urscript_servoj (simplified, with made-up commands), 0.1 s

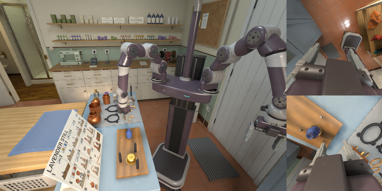R joints 21 38 33 101 2 8 -16, 372 -306 961, 0 0 -100, -13 -99 0, 57. L joints 45 26 16 104 0 34 -45, 332 457 1116, 0 0 -100, 0 -100 0, 94. Torso joints 883. Base. Camera 966 200 1585, -76 -44 -48, -50 86 1
right: servoj([0.3643, 0.6651, 0.5804, 1.7571, 0.0364, 0.1340, -0.2727])
right: rq_move(101)
left: servoj([0.7818, 0.4503, 0.2775, 1.8186, 0.0020, 0.5972, -0.7835])
left: rq_move(0)
set_torso([0.883])
set_base([0.000, 0.000, 0.0000])

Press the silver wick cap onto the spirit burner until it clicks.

right: servoj([0.5243, 0.6557, 0.6010, 1.8064, -0.0222, 0.0764, -0.3699])
right: rq_move(112)
left: servoj([0.7817, 0.4495, 0.2778, 1.8195, 0.0008, 0.5958, -0.7823])
set_base([0.000, 0.000, 0.0005])
